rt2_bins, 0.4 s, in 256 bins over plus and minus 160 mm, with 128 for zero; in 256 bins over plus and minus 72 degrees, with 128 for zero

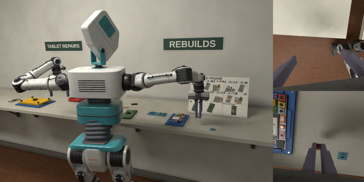R 213 -619 67, 0 -1 -100, -21 -98 1, 13. L 269 410 179, 0 0 -100, 0 -100 0, 128. Base. Camera -1305 -526 616, 95 20 -24, 20 -98 -4

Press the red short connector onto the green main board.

0 183 204 126 128 128 128 238 128 128 128 128 128 128 0 128 128 128
